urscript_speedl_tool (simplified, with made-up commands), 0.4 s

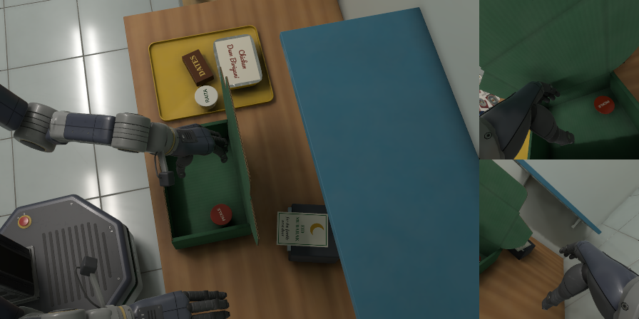R -91 1001 98, 41 91 9, 89 -42 18, 96, tips 15 -12 123, 21 106 124, 4 106 125, -13 107 122, -28 104 102. L -91 1135 420, 5 99 -11, -91 0 -41, 84, tips 15 3 124, 21 -96 125, 4 -96 125, -12 -97 122, -28 -97 106. Base. Camera 1258, -1 93 36, 100 1 0

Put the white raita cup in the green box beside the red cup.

right: speedl(in_tool([0.000, 0.000, 0.000, 0.00, 0.00, 0.00]), a=5)
right: rq_move(0)
right: set_thumb([0.000, 0.000, 0.000])
right: set_index([0.000, 0.000, 0.000])
right: set_middle([0.000, 0.000, 0.000])
right: set_ring([0.000, 0.000, 0.000])
right: set_little([0.000, 0.000, 0.000])
left: speedl(in_tool([-0.150, -0.014, -0.011, -0.09, 0.01, 0.70]), a=5)
left: rq_move(32)
left: set_thumb([0.000, 0.000, 0.000])
left: set_index([0.000, 0.000, 0.000])
left: set_middle([0.000, 0.000, 0.000])
left: set_ring([0.000, 0.000, 0.000])
left: set_little([0.000, 0.000, 0.000])
set_base([0.000, 0.000, 0.000])
